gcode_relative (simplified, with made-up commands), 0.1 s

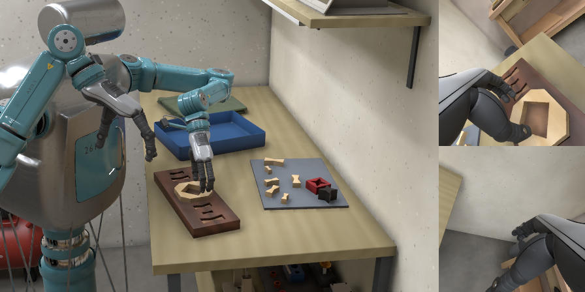R 462 -329 1154, 0 0 -100, 100 0 0, 96, tips 15 -12 123, 21 106 124, 4 106 125. L 422 80 890, -1 0 -100, -71 70 0, 56, tips 15 -11 124, 21 -82 125, 4 -82 125. Base. Camera 1051 -1198 1588, -38 84 -38, 91 41 1

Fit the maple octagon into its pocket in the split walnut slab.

T2 G91 G1 X-2.2 Y0.0 Z0.7 A0.1 B0.0 C-3.8 S56.3
